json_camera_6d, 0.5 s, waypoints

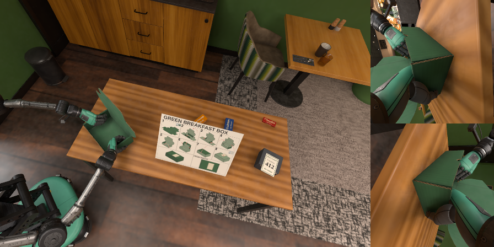R -351 126 1081, 54 -6 84, -70 -59 41, 8, tips 19 40 125, 21 64 124, 5 62 125, -12 63 121, -27 64 109. L -510 -33 1153, 44 -17 88, -66 -72 19, 8, tips 15 -34 124, 20 -59 124, 4 -56 125, -12 -57 121, -28 -58 109. Base. Camera 1065, 9 -48 -87
{"right": {"position": [-0.351, 0.126, 1.081], "rotation": [-0.464, 0.808, 0.363, -0.699, -0.586, 0.410], "gripper": 0.008, "thumb": [0.019, 0.040, 0.125], "index": [0.021, 0.064, 0.124], "middle": [0.005, 0.062, 0.125], "ring": [-0.012, 0.063, 0.121], "little": [-0.027, 0.064, 0.109]}, "left": {"position": [-0.510, -0.033, 1.153], "rotation": [-0.602, 0.669, 0.435, -0.663, -0.723, 0.194], "gripper": 0.008, "thumb": [0.015, -0.034, 0.124], "index": [0.020, -0.059, 0.124], "middle": [0.004, -0.056, 0.125], "ring": [-0.012, -0.057, 0.121], "little": [-0.028, -0.058, 0.109]}, "base": [0.000, 0.000, 0.000]}

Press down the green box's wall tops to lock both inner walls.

{"right": {"position": [-0.347, 0.134, 1.097], "rotation": [-0.427, 0.811, 0.401, -0.707, -0.575, 0.410], "gripper": 0.031, "thumb": [0.015, 0.023, 0.124], "index": [0.021, 0.073, 0.125], "middle": [0.005, 0.069, 0.125], "ring": [-0.012, 0.070, 0.121], "little": [-0.027, 0.070, 0.109]}, "left": {"position": [-0.510, -0.029, 1.171], "rotation": [-0.589, 0.653, 0.476, -0.657, -0.730, 0.189], "gripper": 0.027, "thumb": [0.015, -0.024, 0.124], "index": [0.020, -0.067, 0.125], "middle": [0.004, -0.067, 0.125], "ring": [-0.012, -0.067, 0.122], "little": [-0.028, -0.069, 0.109]}, "base": [0.000, 0.000, 0.000]}
